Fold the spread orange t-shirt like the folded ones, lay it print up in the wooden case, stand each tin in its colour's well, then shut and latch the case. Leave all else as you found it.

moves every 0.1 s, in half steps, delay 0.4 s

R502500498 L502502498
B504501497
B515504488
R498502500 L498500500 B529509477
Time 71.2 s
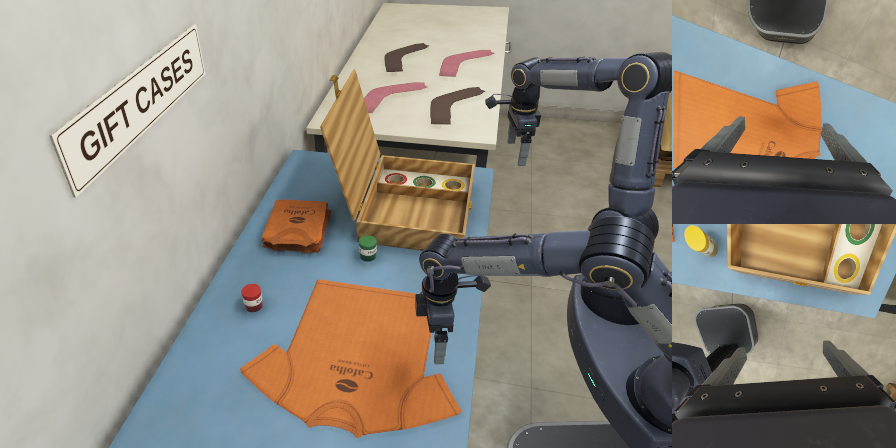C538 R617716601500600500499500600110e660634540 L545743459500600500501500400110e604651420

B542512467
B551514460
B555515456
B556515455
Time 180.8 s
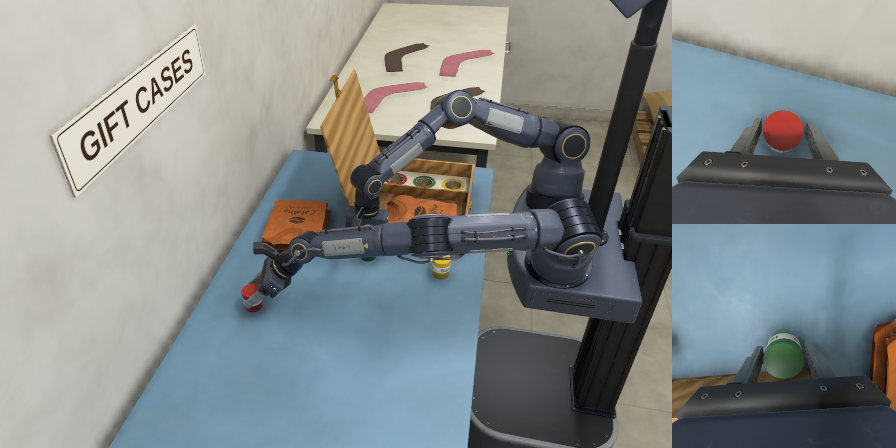C538 R512773571500600500403500525059e574685611 L432771525429571503504500600062e546706502

R502500500500500500495 L502500502500500500495
hold
R502500500500500500495 L502500500500500500495
hold
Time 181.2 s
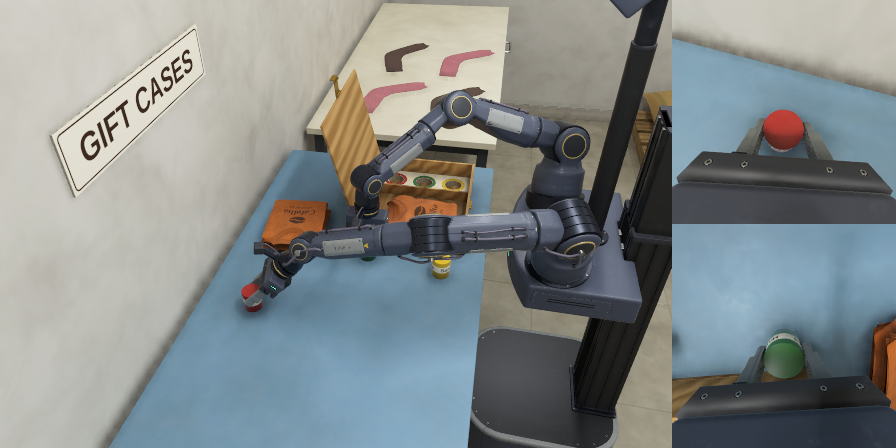C538 R512773571500600500403500525050e574685611 L433771525430571503504500600052e546706502

L502500500500500502495
hold
hold
hold
hold
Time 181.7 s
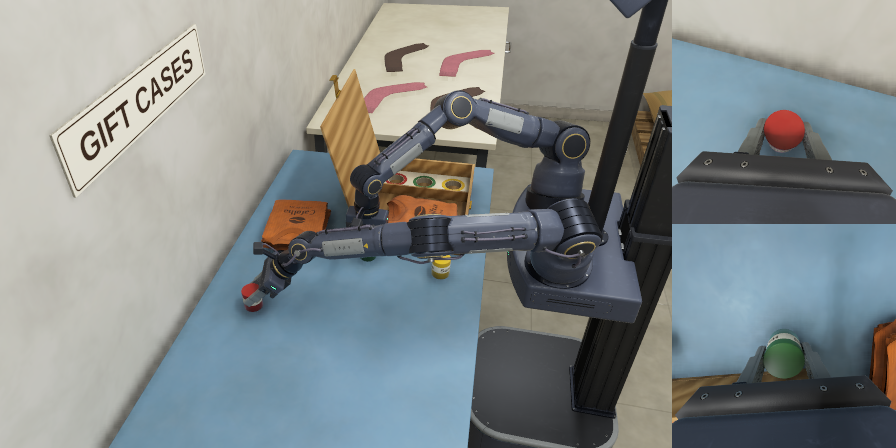C538 R512772571500600500403500525050e574685610 L432771525430571503504500600049e546706502

hold
R502488502
R504472502
R508454500
R510444498
R512440500
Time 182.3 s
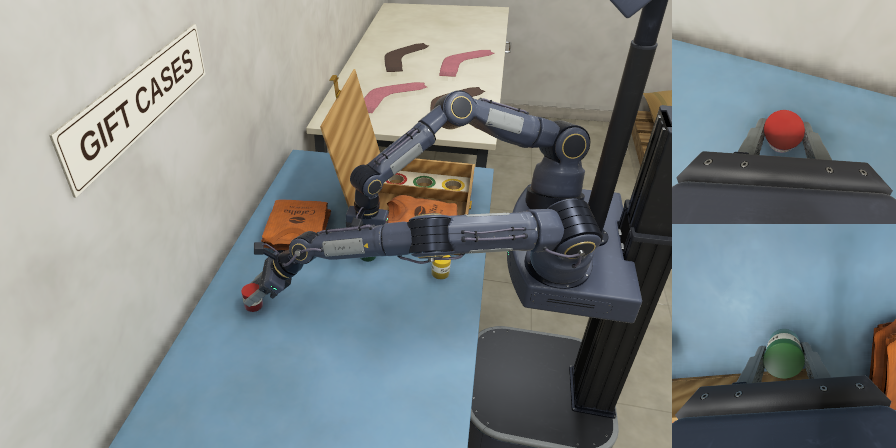C538 R513772571500600500403500525050e574685611 L433771525429571503504500600049e546706502

R516442500e514470512
R522450504
R526458514
R536464529
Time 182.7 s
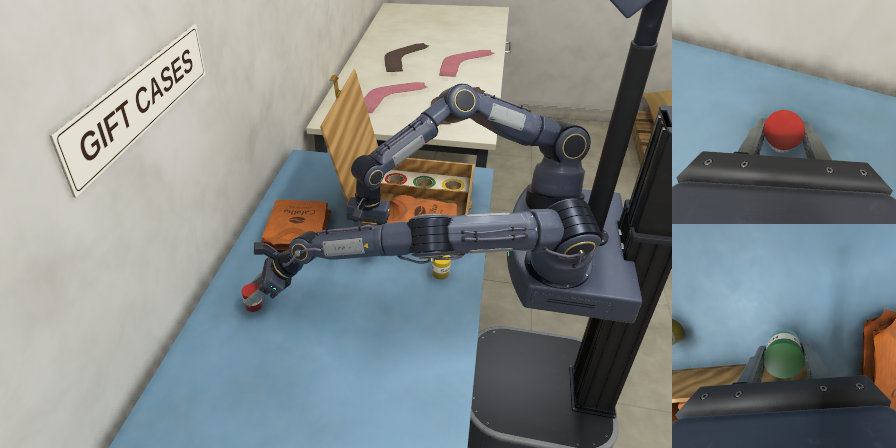C538 R514762571500600500403500525050e577678612 L433771525429571503504500600049e546706502

R543466543
R547474555
R545482557
R543492557
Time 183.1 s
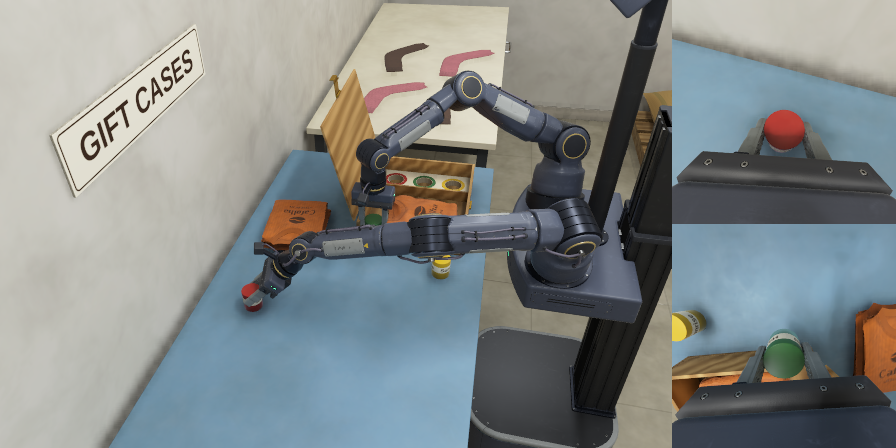C538 R518752573500600500403500525050e582670617 L432771525429571503504500600049e546706502

R537498553
R535500555
R535500557
R537502559
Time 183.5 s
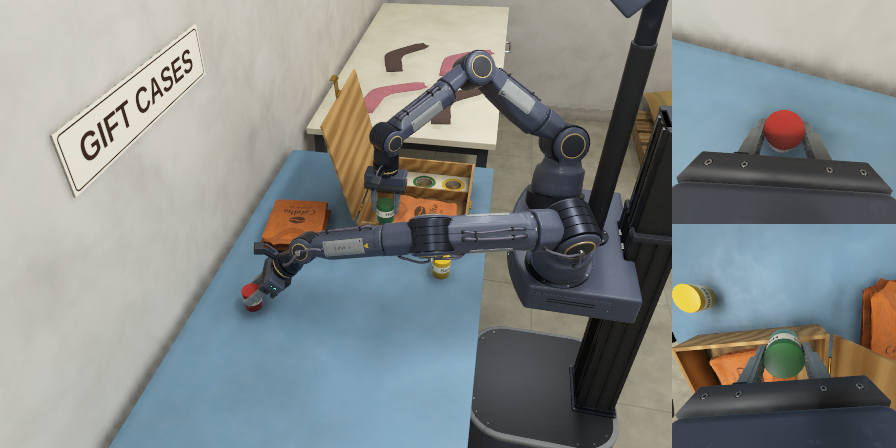C538 R528746585499600500403499525050e590661628 L433771525429571503504500600049e546706502

R535502559
R533502561
R533504561
R533504561
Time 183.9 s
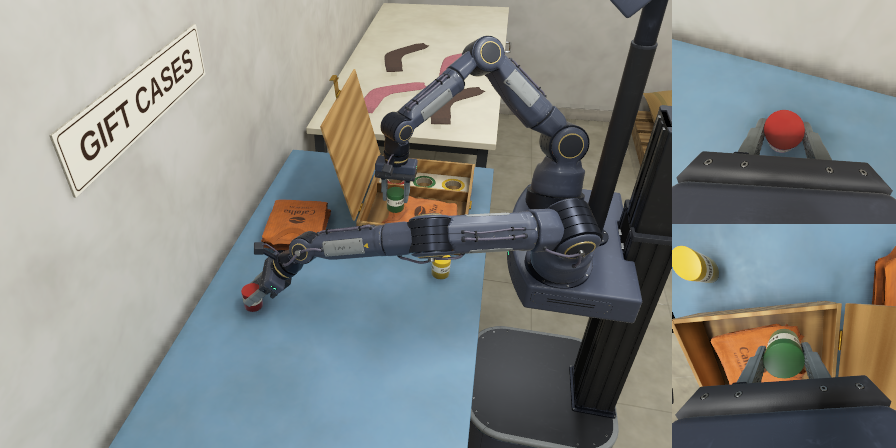C538 R534746595500600500403500525050e595657634 L433771525429571503504500600049e546706502

R531504560
R531504560
R531504562
R531504562
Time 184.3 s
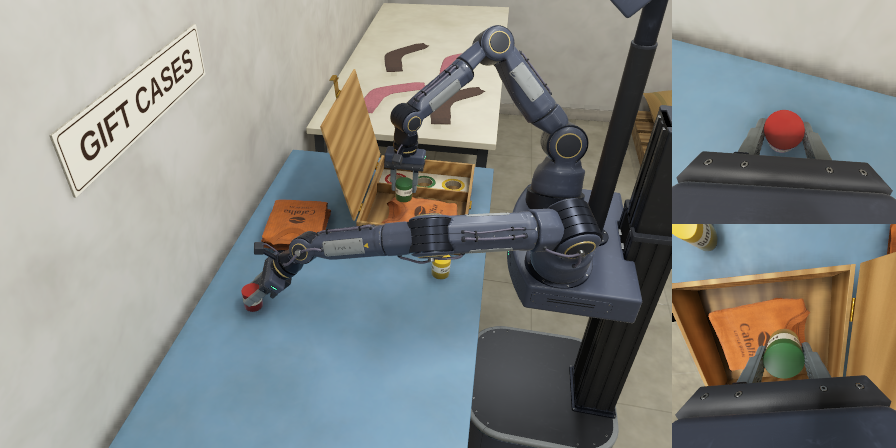C538 R543747610500600500403500525050e605652644 L433771525429571503504500600049e546706502

R529506560
R527506558
R527506558
R527512556
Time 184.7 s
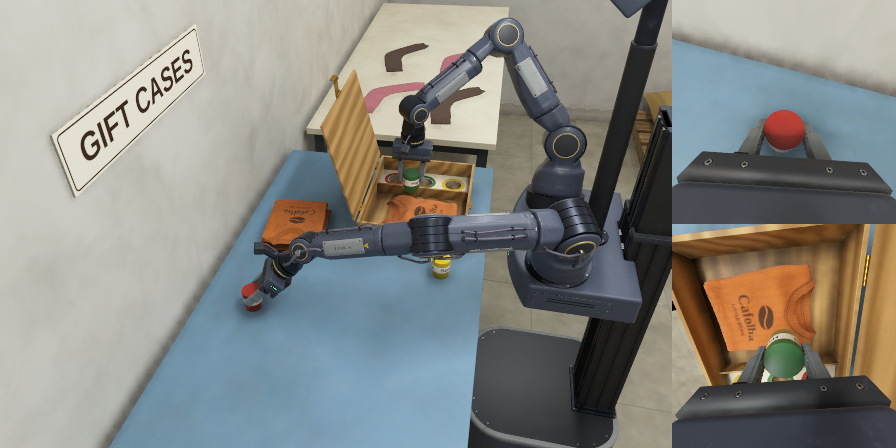C538 R549748624500600500403500525050e613650650 L433771525429571503504500600049e546706502

R525518556
R523524556
R523530554
R521532550
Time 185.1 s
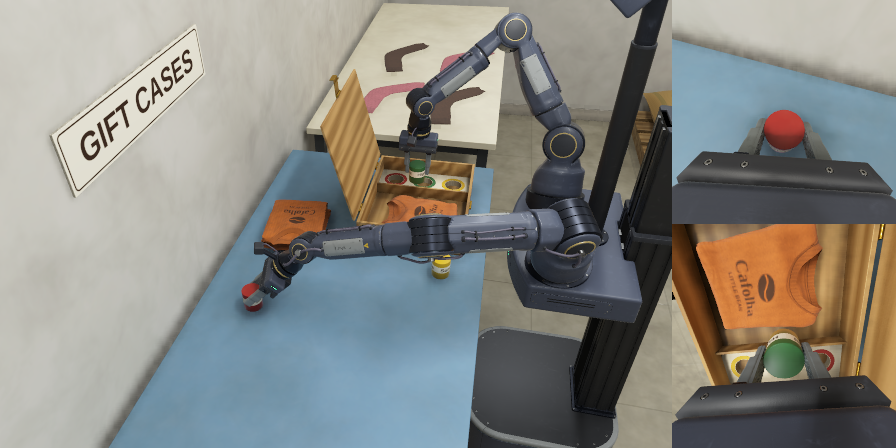C538 R555749637500600500403500525050e619649654 L433771525429571503504500600049e546706502

R517530542e506512522
R515524534
R512518522
R508510512
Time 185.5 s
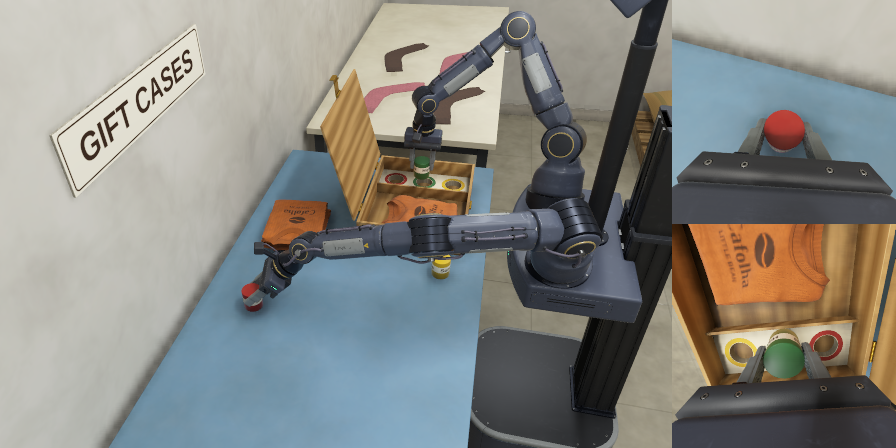C538 R559754647500600500403500525050e622650657 L433771525429571503504500600049e546706502

hold
hold
R500500498
hold
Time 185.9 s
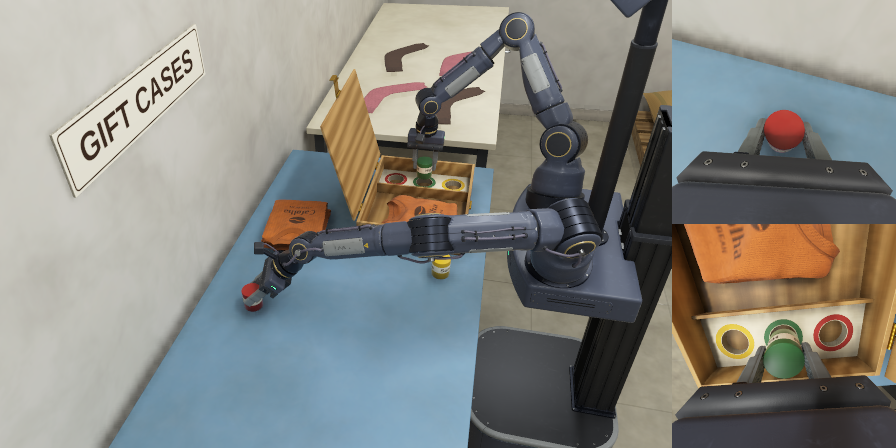C538 R562759655500600500403500525050e623652661 L433771525429571503504500600049e546706502

hold
R502504500
R502508500
R502512500
R502512500
R502512500
